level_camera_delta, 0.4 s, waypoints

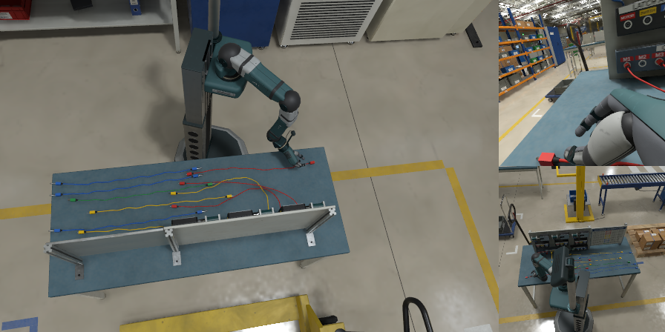R 513 1865 792, 80 60 6, 9 -2 -100, 9, tips 15 30 125, 15 64 126, 6 43 74. Base. Camera 2802, 10 92 37, 99 -11 0

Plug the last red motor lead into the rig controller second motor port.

R551533514503492501501t500500500i500500500m500500499 B500500500
